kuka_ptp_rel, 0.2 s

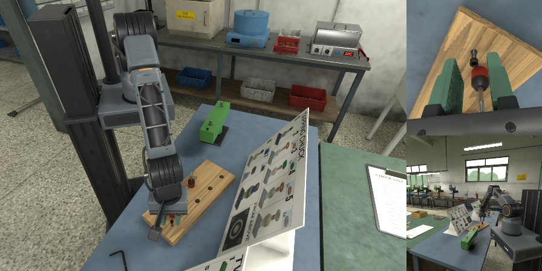R joints 86 56 82 0 43 18, 93 -531 67, 0 0 -100, -97 25 0, 28. Torso joints 587. Base. Camera 80 -898 645, 21 75 -63, 97 -26 1

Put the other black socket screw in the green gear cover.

PTP_REL {A1 0.01, A2 1.08, A3 -0.35, A4 0.00, A5 -0.74, A6 -0.01}
